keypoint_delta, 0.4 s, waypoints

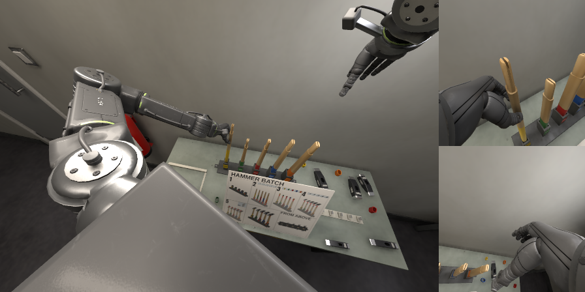R 318 208 333, 0 100 0, 63 0 78, 81, tips 13 -10 103, 18 89 104, 3 90 105, -11 90 102, -24 88 86. L 48 539 410, 42 89 -16, -30 -3 -95, 11, tips 13 -21 104, 13 -52 105, 6 -38 53, -9 -36 47, -18 -36 43. Base. Head 39 55. Camera 835, 0 82 57, 100 0 0

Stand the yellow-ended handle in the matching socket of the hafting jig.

R500500500 L500509500503501510497500489t502485496i502513495r500500500l500500500 B500500500
